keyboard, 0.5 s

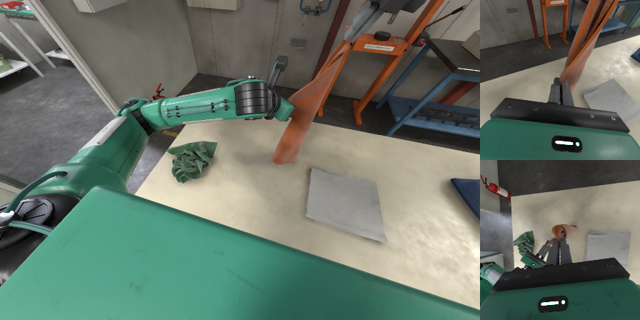R 255 130 442, -10 90 43, 98 17 -13, 4. L 152 320 446, 60 50 62, 67 11 -73, 3. Base. Head 17 54. Camera 1490, 0 82 58, 100 0 0

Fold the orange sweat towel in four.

R> d1 r3 s24 i3 q12 l9 x4 L> a32 r33 s7 i2 e6 j10
